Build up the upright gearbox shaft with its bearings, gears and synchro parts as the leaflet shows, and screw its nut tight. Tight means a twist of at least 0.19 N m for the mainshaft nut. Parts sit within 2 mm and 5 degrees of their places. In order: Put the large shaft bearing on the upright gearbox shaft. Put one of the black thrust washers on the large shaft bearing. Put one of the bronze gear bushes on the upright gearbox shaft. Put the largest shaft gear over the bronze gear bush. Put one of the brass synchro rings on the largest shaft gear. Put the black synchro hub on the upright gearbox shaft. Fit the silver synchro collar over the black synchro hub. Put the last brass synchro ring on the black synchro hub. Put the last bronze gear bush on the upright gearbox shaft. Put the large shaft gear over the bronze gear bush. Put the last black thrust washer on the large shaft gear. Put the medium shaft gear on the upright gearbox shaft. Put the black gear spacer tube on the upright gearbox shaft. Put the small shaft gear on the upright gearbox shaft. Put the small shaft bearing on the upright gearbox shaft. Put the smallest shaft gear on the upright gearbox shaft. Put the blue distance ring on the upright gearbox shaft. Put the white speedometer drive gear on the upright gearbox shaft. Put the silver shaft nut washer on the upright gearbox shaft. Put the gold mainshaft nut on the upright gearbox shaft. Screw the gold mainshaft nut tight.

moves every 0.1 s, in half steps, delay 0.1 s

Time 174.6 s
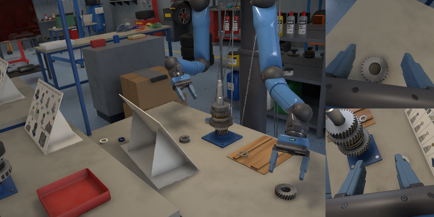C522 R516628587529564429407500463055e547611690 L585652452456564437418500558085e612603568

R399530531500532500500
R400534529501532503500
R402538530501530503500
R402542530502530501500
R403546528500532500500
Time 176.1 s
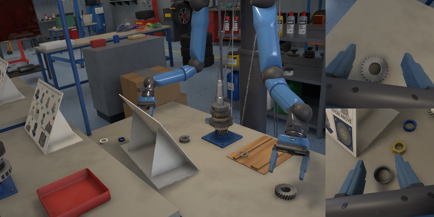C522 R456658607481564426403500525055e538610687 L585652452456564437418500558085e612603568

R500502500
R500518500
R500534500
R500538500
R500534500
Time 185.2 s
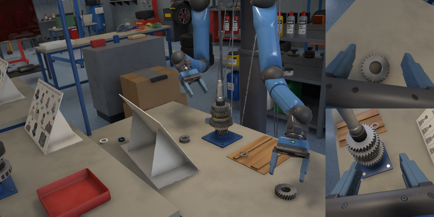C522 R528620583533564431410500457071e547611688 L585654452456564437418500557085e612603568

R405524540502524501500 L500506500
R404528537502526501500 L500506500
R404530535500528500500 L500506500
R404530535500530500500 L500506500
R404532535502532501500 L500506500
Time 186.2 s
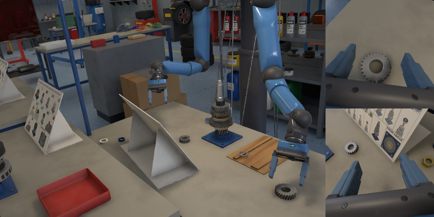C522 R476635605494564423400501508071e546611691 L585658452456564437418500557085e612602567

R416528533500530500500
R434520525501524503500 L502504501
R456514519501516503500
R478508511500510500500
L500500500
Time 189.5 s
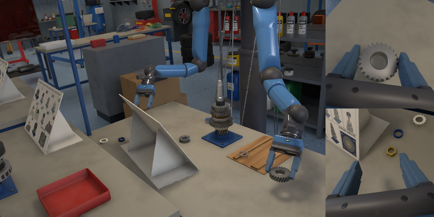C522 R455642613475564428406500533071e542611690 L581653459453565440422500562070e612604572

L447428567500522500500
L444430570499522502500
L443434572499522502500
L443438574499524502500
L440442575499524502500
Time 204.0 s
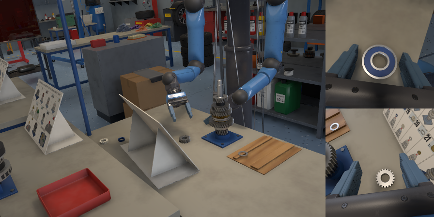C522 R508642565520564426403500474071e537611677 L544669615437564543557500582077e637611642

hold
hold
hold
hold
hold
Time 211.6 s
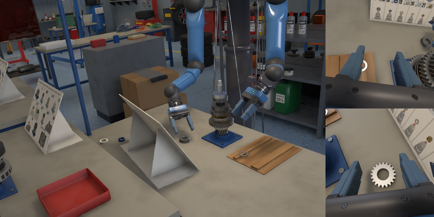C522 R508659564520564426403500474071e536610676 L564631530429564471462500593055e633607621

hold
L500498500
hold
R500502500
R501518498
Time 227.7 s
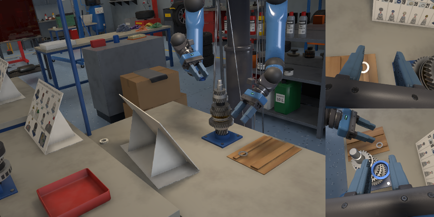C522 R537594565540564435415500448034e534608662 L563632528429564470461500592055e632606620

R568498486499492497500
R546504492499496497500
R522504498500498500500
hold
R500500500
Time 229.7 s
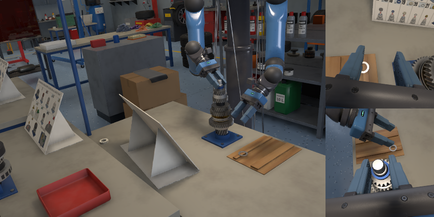C522 R554606562544564437418500443034e538609666 L564632528429564470461500592055e632606620

hold
hold
R500500500500500500516
hold
hold
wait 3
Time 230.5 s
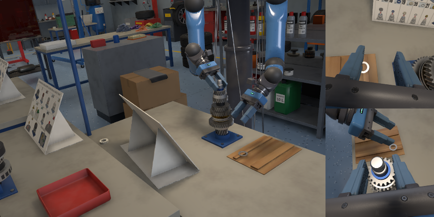C522 R554608562544564437418500442046e538609667 L564632528429564470461500592055e632606620

hold
hold
R494492510
R484482524
R477476532
R468476537500500500511
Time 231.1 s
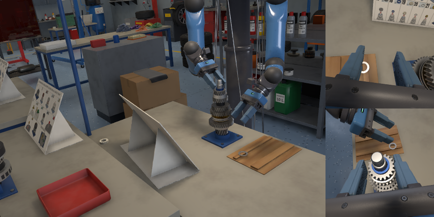C522 R551605565544564437418500443050e538610668 L564632528429564470461500592055e632606620

R452482539500502500500
R436490537500506500500
R418500532500510500500
R405508529500512500500
R399514527502514501500
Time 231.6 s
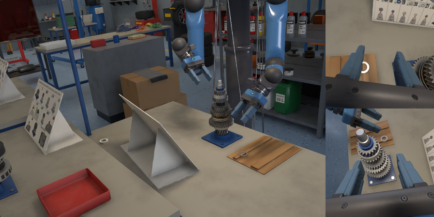C522 R534602575541564435415500447061e537610674 L564632528429564470461500592055e632606620

R397516526502514501500
R398520524500514500500
R398522524500516500500
R398526524500518500500
R398530524501520503500
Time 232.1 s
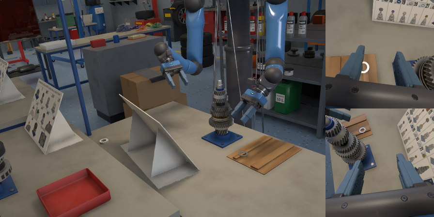C522 R506607583532564430409501460061e534610676 L564632528429564470461500592055e632606620

R400532525501520503500
R401534523500520500500
R401538523500522500500
R399540522502522501500
R399540516502524501500
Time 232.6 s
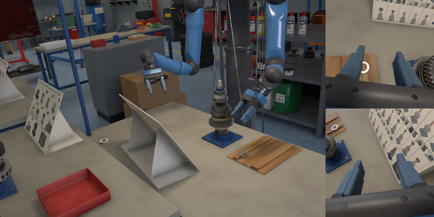C522 R478617590518564425403501477061e530610676 L564632528429564470461500592055e632606620

R398540507499528502500
R397540500501530503500
R397540493502532501500
R395538488500532500500
R396538485499534502500
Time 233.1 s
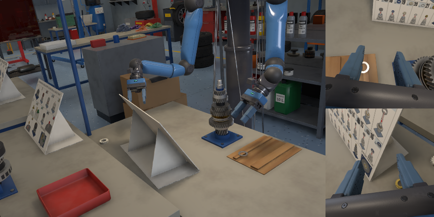C522 R453627592500564423400501501061e522608673 L564632528429564470461500592055e632606620

R396538480501536503500
R397536476502536501500
R398536475502536501500
R401536473499536502500
R405532473499536502500
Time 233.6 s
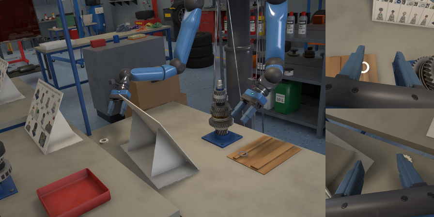C522 R421638586473564428407501536061e509603667 L564632528429564470461500592055e632606620

R413530474502534501500
R433522478502526501500
R455514484499518502500
R478506491
hold
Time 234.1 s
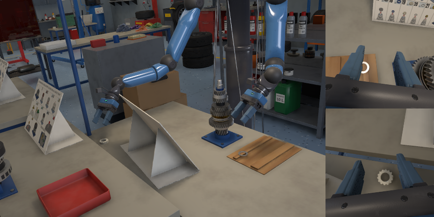C522 R403645581457564436417501556061e497595658 L563632528429564470461500592055e632606620

hold
hold
L500500500
R500510500e501510498 L500510500e499510497
R500526500e501526498 L500526500e499526497
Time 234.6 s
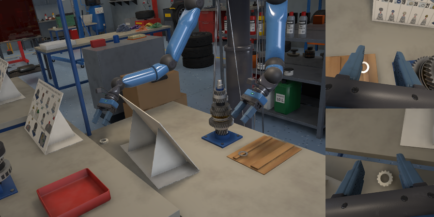C522 R403645581457564437418500557061e496595658 L564632528429564470461501592055e632606620

R500540500e501538498 L500540500e500538500
R500548500e499540497 L500546500e500540500
R500550500e499538497 L500550500e500540500
R500540500e499538497 L500542500e500540500
R500528500e502540501 L501530503e499538497
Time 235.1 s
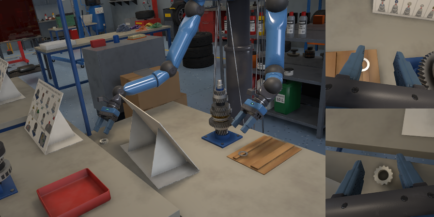C522 R403658581457564437418500557061e496604658 L563645528429564470461500592055e632616620

R500514500e502532501 L502514501e499528497
hold
hold
hold
L499500502
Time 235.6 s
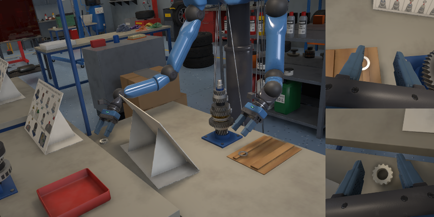C522 R403660581457564437418500557061e496610658 L564647528429564470461500592055e632621620

R500502500
R500514500
R501528498
R501532498500502500500
R503528499
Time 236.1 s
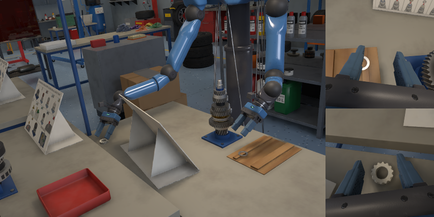C522 R403664580457564437418500557061e496610657 L563647528429564470461500592055e632621620

R502522501
R500518500
hold
R500502500
R502502501500500500472
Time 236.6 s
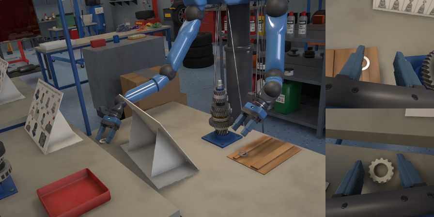C522 R403669580456564437418500557061e494608656 L563647528429564470461500592055e632621620

hold
hold
R500498500
hold
hold
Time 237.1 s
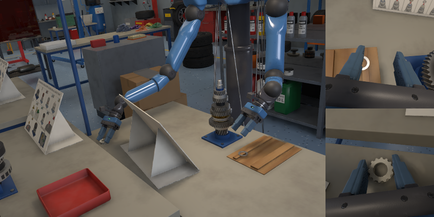C522 R403669580456564437418500557045e495609656 L563647528429564470461500592055e632621620

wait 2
R500496500 L500498500
R500488500e498488499 L500488500e499488497
R500476500e498472499 L500474500e501472498
R499460502e500462500 L502460501e501462498
R501450503e504462501 L502452501e499458497
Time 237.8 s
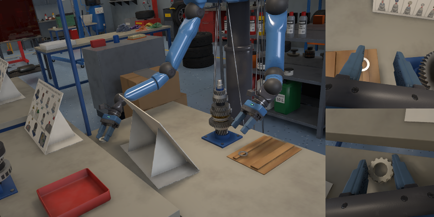C522 R403665580456564437418500557045e494606656 L563643528429564470461500592055e632619620

R502448501e504462501 L502450501e499458497
R500456500e500460500 L499456502e499460497
R500460500e498460499 L499460502e500460500
R500458500e500460500 L500460500e501460498
R500460500e500458500 L500460500e499458497
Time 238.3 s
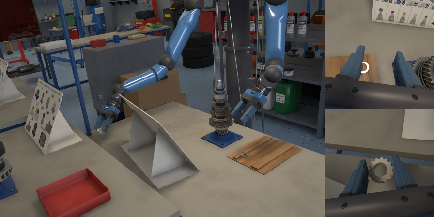C522 R403652580456564437418500557045e495595656 L563630528429564470461500592055e632607620

R502458501e498458499 L500458500e499458497
R500456500e500458500 L502458501e500458500
R500458500e498458499 L502458501e500458500
R500466500e496456499 L499466502e500460500
R500478500e494462498 L500478500e500466500
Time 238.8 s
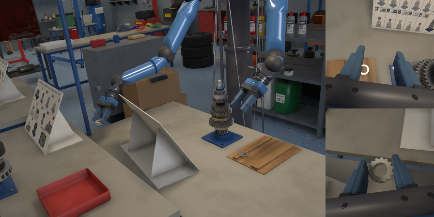C522 R403641580456564437418500557045e495583656 L564619528429564470461500592055e632596620

hold
hold
hold
hold
hold
R525490508500492500500
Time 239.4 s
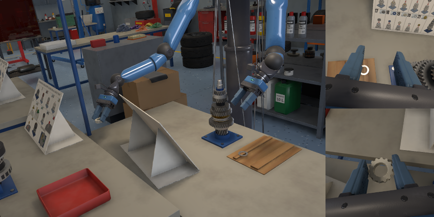C522 R403639580456564437418500557045e494578656 L564617528429564470461500592055e632591620

R550478516500484500500
R571470522500478500500
R585462523500472500500
R596460523500470500500
R599460522500468500500
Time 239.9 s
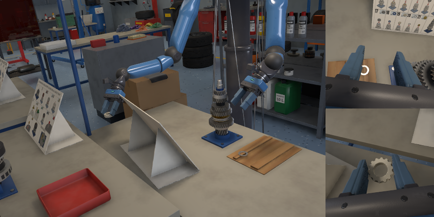C522 R417633584466564431410500544045e506587664 L564617528429564470461500592055e632591620

R600460518498468499500
R601460517499468497500
R602460515501466498500
R601460510500466500500
R604460505498466499500
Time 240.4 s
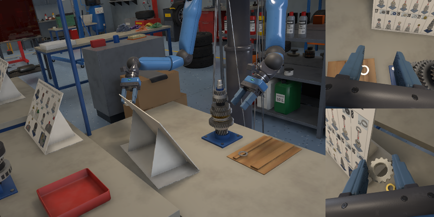C522 R445622589488565425401500515045e521593672 L564617528429564470461500592055e632591620

R604460498499466497500
R604462492501466498500
R603462485500466500500
R601464478498468499500
R601464473499470497500
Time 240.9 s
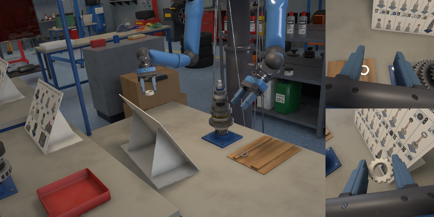C522 R474612588512565425401500484045e530595676 L564617528429564470461500592055e632591620

R600466471501470498500
R600466471500472500500
R601466473500476500500
R600468475501478498500
R602470476498480499500
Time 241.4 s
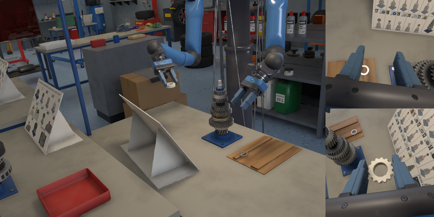C522 R501603580530565430408500460045e533595675 L564617528429564470461500592055e632591620

R602470476498484499500
R601472478501488498500
R601474480501490498500
R599476477498490499500
R599480473498492499500
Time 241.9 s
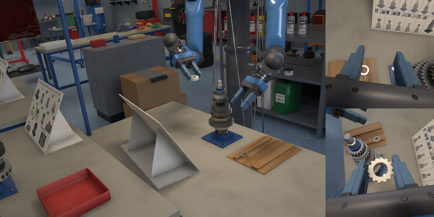C522 R529595573540565435415500447045e536595674 L564617528429564470461500592055e632591620

R592486468500494500500
R583494464500494500500
R559502465
R535506471
R517506483
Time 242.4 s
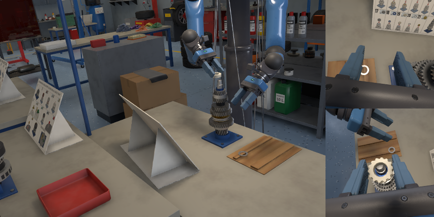C522 R551592565544565437418500443045e538595668 L564617528429564470461500592055e632591620

hold
hold
hold
hold
hold
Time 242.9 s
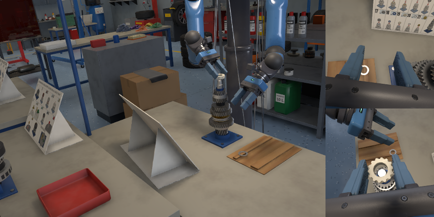C522 R554593562544564437418500443045e538595667 L564617528429564470461500592055e632591620

R499506502
R499512504
R499514502
R500514500
R500516500
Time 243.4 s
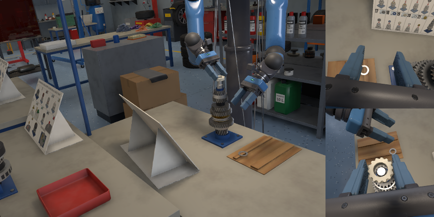C522 R554596562544564437418500443045e539595669 L564617528429564470461500592055e632591620

R499516502
R500516500
R500516500
R500516500
R500516500
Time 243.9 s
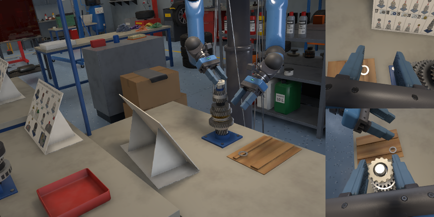C522 R554601562544565437418500443045e539595671 L564617528429564470461500592055e632591620

R499518502
R500524500500500500500
R500514500
hold
hold
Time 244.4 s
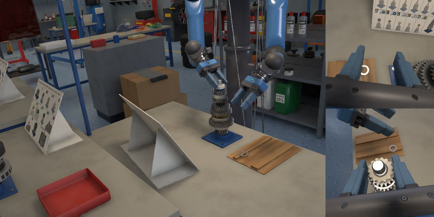C522 R554605562544564437418500443045e539595673 L564617528429564470461500592055e632591620

hold
hold
R500500500500500500516
hold
hold
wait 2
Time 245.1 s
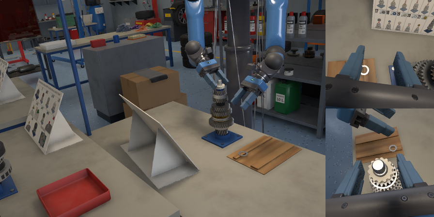C522 R554605562544564437418500443061e539595673 L564617528429564470461500592055e632591620

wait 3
R494490510 L499512497500496500500
R485482522 L500524494500492500500
R477476532 L500536489500490500500
R471476540 L501544487500486500500
R465488540500504500500 L501552486500484500500
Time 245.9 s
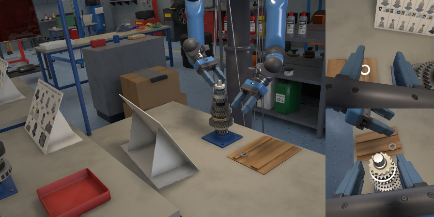C522 R551602566544564437418500443061e539596675 L564622526431564467457500590055e632592621

R459504538500508500490 L500558483500484500500
R450532538500516500500 L501560481500484500500
R443554535500522500500 L503560482500484500500
R441570528500526500500 L505560483500484500500
R442580520500528500500 L504560484501486498500
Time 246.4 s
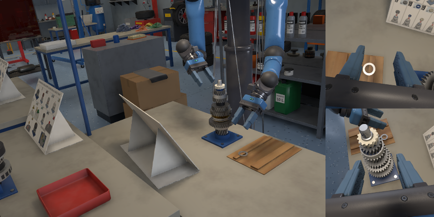C522 R538607577537564433412500452055e542596688 L564639522436564457444500583055e631591620

R445586513500530500500 L503560486501490498500
R450588508502532501500 L503556488498492499500
R456586508501530503500 L503550493498494499500
R462578509499528502500 L501540496500496500500
R469560507500524500500 L501530498
